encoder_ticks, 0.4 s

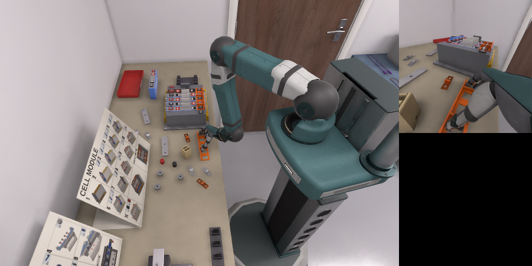R joints 60 81 120 -70 49, 300 -345 5, 57 -7 -82, -12 -99 0, 62, tips 15 -6 124, 15 99 125, 6 43 71. Torso joints 845. Base. Camera 495 425 936, -16 -65 -74, -97 25 -1
2731,2968,3414,1254,2607,62,15,-6,124,15,99,125,6,43,71,845,0,0,2048

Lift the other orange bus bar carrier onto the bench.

2732,2937,3442,1257,2606,62,16,-7,124,16,100,125,6,43,74,845,0,0,2048
